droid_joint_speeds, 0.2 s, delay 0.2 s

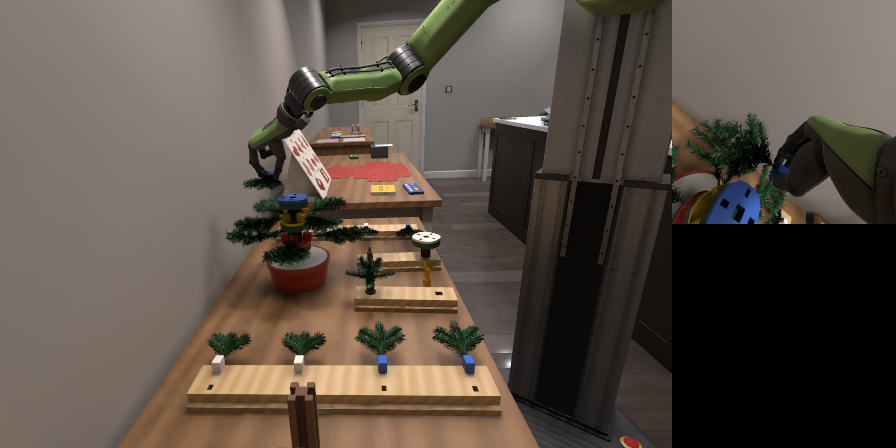R joints 7 43 77 -73 48, 428 -589 1004, -24 -24 -94, 57 -82 6, 9, tips 15 34 124, 24 57 126, 6 58 125, -10 42 56. Torso joints 921. Base. Camera 982 103 1170, -71 -63 -32, -65 76 -5

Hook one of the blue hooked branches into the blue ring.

[-0.04, -0.06, 0.08, -0.01, 0.07, 1.00, 0.000, 0.000, 0.000, 0.000, 0.000, 0.000, 0.000, 0.000, 0.000, 0.000, 0.000, 0.000, 0.000, 0.000, 0.000, 0.00]
